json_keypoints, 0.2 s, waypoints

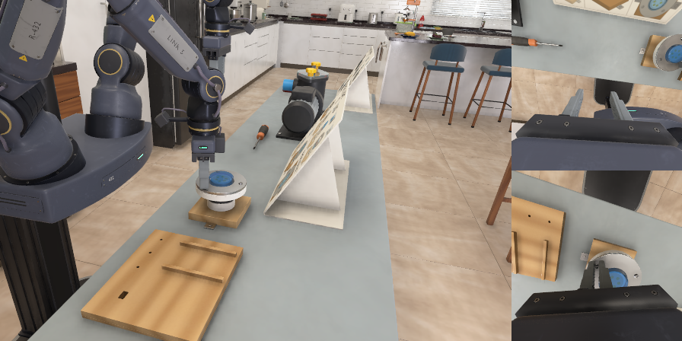R 401 -64 99, -1 0 -100, -30 95 1, 8. L 339 236 262, 0 0 -100, 0 -100 0, 50. Base. Camera 649 -769 486, -16 89 -43, 98 20 5
{"right": {"points": [402.2, -64.4, 218.5, 405.5, -77.1, 98.4, 397.2, -50.9, 98.6]}, "left": {"points": [338.9, 236.6, 382.1, 338.6, 201.5, 262.2, 338.8, 271.2, 262.1]}, "base": [0.0, 0.0, 0.000]}

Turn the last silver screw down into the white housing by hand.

{"right": {"points": [401.9, -65.0, 218.0, 400.3, -74.2, 97.9, 404.3, -54.6, 98.0]}, "left": {"points": [339.1, 236.5, 382.1, 338.8, 201.4, 262.2, 339.0, 271.1, 262.0]}, "base": [0.0, 0.1, 0.000]}
